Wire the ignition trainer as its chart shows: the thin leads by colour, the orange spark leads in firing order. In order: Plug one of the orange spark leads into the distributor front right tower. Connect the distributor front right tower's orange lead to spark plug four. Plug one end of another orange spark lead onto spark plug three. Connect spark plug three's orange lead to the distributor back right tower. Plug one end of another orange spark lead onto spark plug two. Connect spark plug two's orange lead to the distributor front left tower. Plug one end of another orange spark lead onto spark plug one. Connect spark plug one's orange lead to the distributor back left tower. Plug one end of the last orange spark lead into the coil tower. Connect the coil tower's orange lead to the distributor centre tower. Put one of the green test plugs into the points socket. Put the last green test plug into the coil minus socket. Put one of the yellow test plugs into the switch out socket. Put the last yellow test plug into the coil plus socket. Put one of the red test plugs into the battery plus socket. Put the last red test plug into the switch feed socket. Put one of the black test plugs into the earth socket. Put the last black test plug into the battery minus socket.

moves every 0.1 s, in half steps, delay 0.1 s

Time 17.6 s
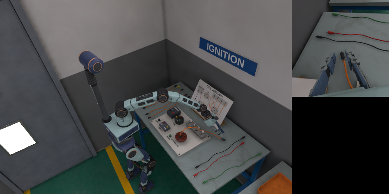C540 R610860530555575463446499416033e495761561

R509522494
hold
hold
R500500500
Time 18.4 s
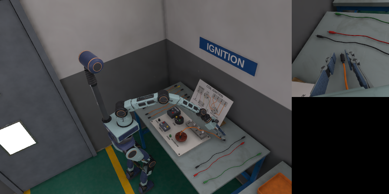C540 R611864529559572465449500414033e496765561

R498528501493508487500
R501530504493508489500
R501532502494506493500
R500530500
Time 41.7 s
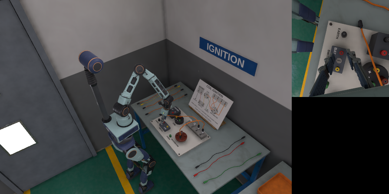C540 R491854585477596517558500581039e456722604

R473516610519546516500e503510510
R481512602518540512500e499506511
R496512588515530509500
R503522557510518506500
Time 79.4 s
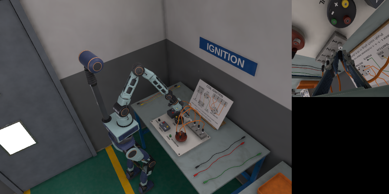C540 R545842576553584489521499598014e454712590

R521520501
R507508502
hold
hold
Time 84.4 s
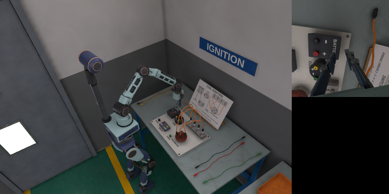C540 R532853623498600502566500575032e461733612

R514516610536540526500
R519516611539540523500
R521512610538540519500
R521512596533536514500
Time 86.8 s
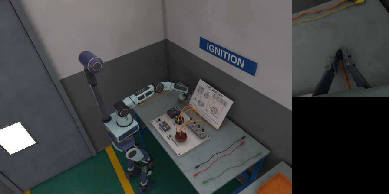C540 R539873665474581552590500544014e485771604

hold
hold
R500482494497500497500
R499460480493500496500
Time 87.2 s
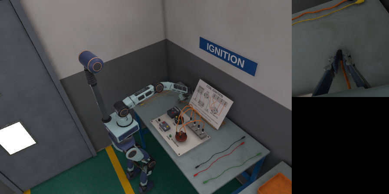C540 R539873665474581552590500544014e485771604

R496444453483500492500
R493446425474498488500e459412519
R487448404469498485500
R483448389465498484500
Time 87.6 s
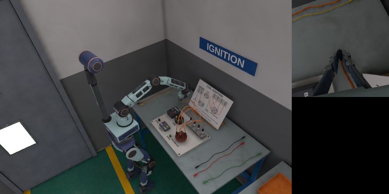C540 R538864655480588543590499544014e480756606

R480446383465498484500
R477444382465498484500
R473450381462498483500
R471460381458496482500
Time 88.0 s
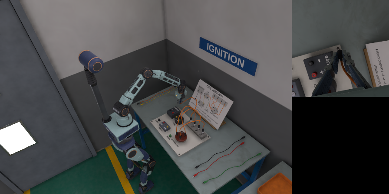C540 R534852631491597521589498546014e467735608

R473472379458494480500
R480482377458494480500e437474529
R485486370460494480500e445484529
R488486369461494479500
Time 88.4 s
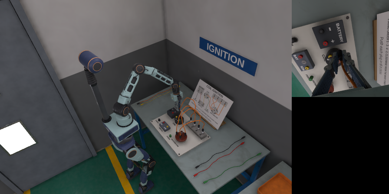C540 R529845605506600493587498549014e453725611

R492488368464496480500
R494492367464498480500
R495496369466498480500
R496498373466498480500
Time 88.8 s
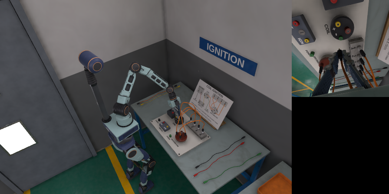C540 R527843573523591466585499553014e445723615

R497504385471498483500
R499512407476498486500
R498520436483500490500
R498524461490500492500
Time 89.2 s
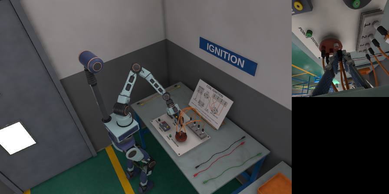C540 R526844551534580450584499555014e446729620

R499516482
R500506494
hold
hold
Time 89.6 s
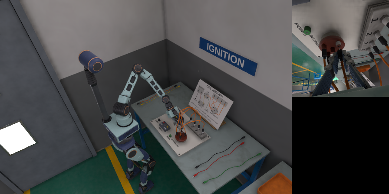C540 R526847547536577447584499555014e448733622

hold
R502506499
R501510498
R502512499
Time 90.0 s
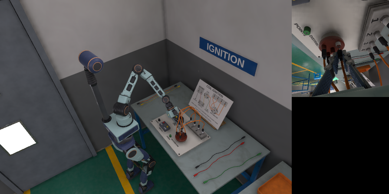C540 R526848547536577447584499555014e449733622

R500510500
R500508500
R500510500
R502514499
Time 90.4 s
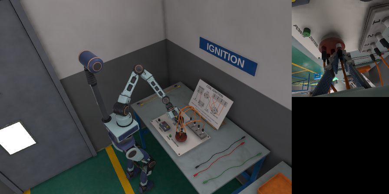C540 R526849547536577447584499555014e450735622

R502516499
R502518499
R502520499
R502522499501500502500
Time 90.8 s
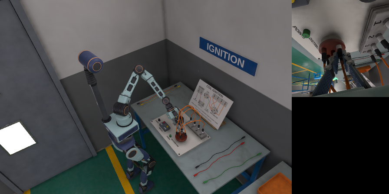C540 R526851547536577447584499555014e451736623

R502522499
R502526499
R502502499
hold
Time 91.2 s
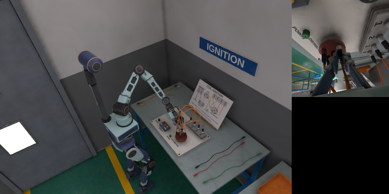C540 R526851547536576446584499555014e451737624

hold
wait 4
R502500499
hold
hold
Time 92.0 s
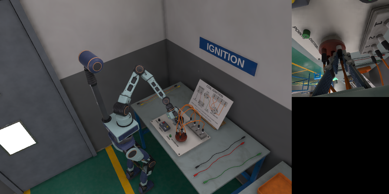C540 R526851547535577447584499555014e451736623

R502498499
hold
hold
R502498499499500498512
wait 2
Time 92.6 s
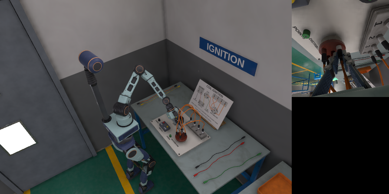C540 R526851547536577447584499555017e451736623

hold
hold
hold
hold
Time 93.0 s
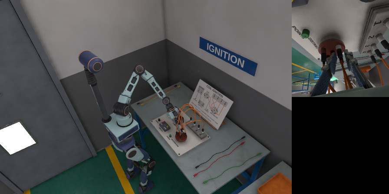C540 R526851547536577447584499555026e451736623

hold
hold
hold
hold
R486486516503498503500
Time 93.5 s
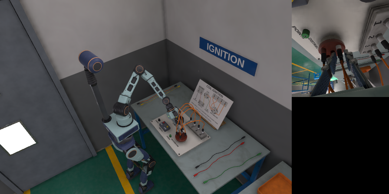C540 R526851547536577447584499555026e451736623

R472474536508496506500
R457474559517492510500
R445482574525486518500
R438490586531480525500
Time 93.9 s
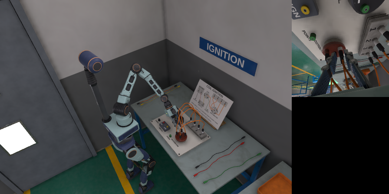C540 R521847555534582453582499557026e444727620

R430498597534478528500
R429504601533474533500
R432506603531472533500
R433506606532468535500
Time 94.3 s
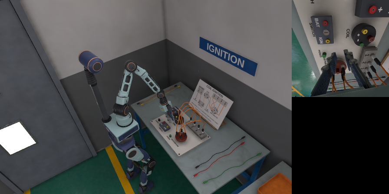C540 R506847574521595479572500570026e439710601

R433504608528466534503
R438504609523464533500
R436506612521464534503
R436508612519462534500
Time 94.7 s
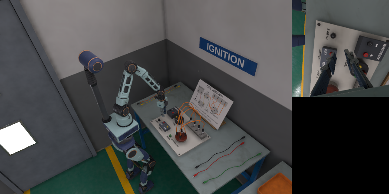C540 R491848597500600500552500585029e440706591

R436508612515460535500
R436512610512460536500
R433514608510462537503
R432518605508462537500
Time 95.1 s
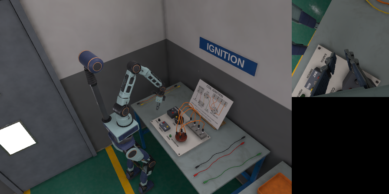C540 R479849618476597506529501596030e447712597

R429520601506462538500
R423522601504464538500
R421522595501466537500
R417520592497464538500
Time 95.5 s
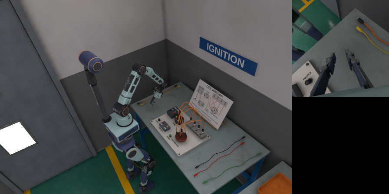C540 R462853643447585497498502600033e454726610

R416518588496466534500e504600578
R411516585494466533500
R411514577493466529500
R418518567493470522500
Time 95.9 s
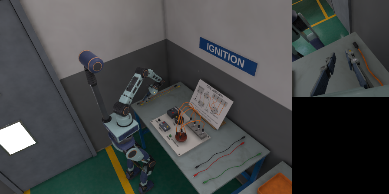C540 R444857662430568477470501596033e456747627

R435522550494478516500
R455528532497486511500
R475532517500494506500
R491522506
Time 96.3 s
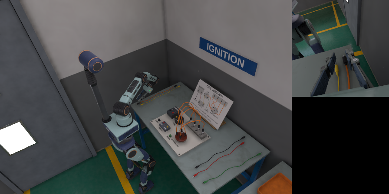C540 R429862673428557461453501588033e450767638

hold
hold
R500500500500500500500
hold
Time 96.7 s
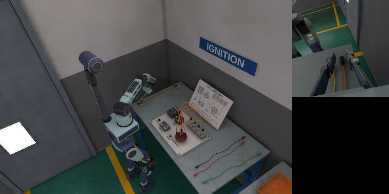C540 R428864674427556460452500588033e450771638

hold
R502508499
R501518498
R501530498
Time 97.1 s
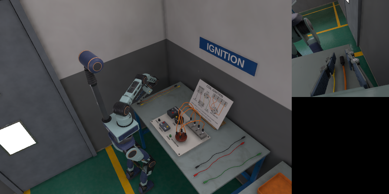C540 R428865674427556460452500588033e450771638

R502536499
R502532499
R500524500502502499466
R500514500
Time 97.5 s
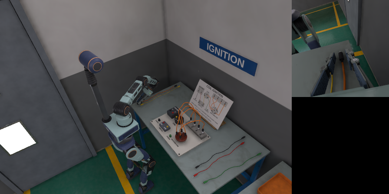C540 R428872674427556460452500588033e451777639

hold
hold
hold
hold
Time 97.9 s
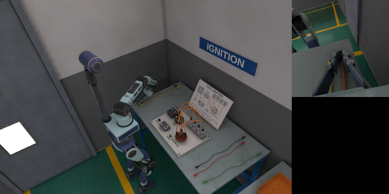C540 R428873673427556461453500588014e451778639

hold
hold
R508480498501500496500
R521456493504500491500
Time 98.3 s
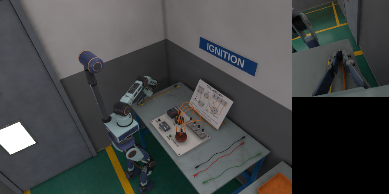C540 R428873673427556461453500588014e451778639

R541436483510502481500
R561428474514504474500
R576420468518504464500
R581414462519506460500
